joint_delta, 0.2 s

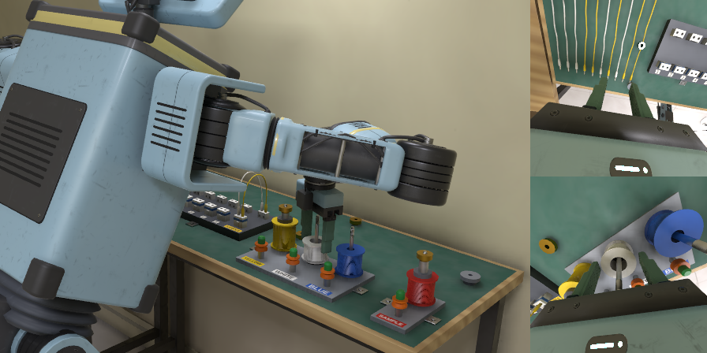R joints 104 54 -91 128 -103 85 -87, 389 -218 57, 0 1 -100, -33 -94 -1, 68. L joints 131 82 -100 132 94 -92 50, 360 365 161, -1 0 -100, 0 -100 0, 39. Torso joints 396. Base. Camera -641 -1011 605, 70 64 -30, 68 -73 3

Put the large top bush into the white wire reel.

R536512533509555534491500
